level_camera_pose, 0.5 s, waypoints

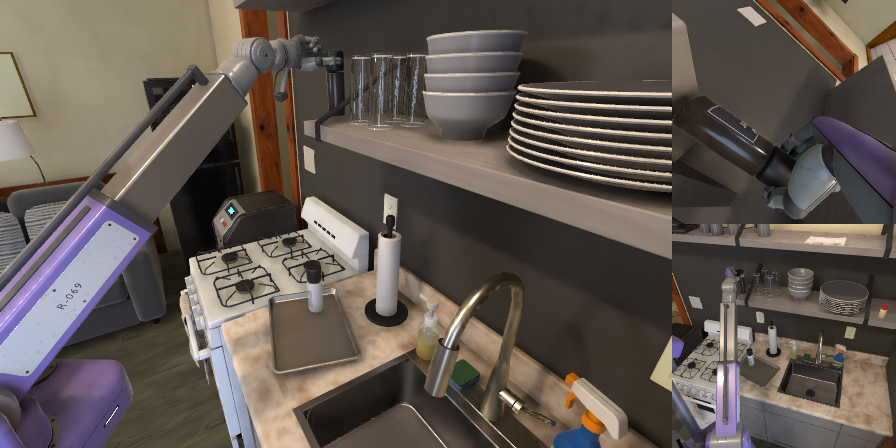R -4 -26 951, 97 0 23, -23 -7 97, 38, tips 16 16 122, 24 69 123, 6 69 123, -8 28 66, -17 31 57. Camera 689, -1 42 91, 100 2 0
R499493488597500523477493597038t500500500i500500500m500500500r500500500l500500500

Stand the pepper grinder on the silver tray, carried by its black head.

R473494473599500511489493599023t502532491i498482496m499485495r500500498l501501499
